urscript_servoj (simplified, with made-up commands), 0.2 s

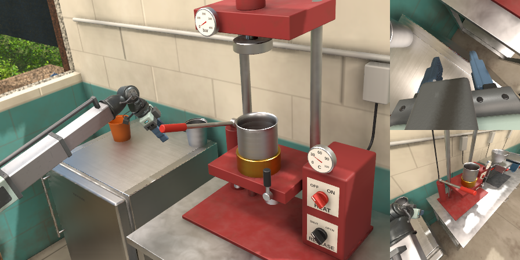R joints -43 104 184 184 -15 -77 44, 776 597 172, 50 11 -86, 0 -99 -13, 50. Camera 939 -976 929, -2 90 -43, 99 -2 -11
servoj([-0.7479, 1.8149, 0.184, 0.184, -0.2671, -1.3516, 0.7763])
rq_move(120)

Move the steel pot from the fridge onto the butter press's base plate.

servoj([-0.7844, 1.8002, 0.206, 0.206, -0.3049, -1.3173, 0.8197])
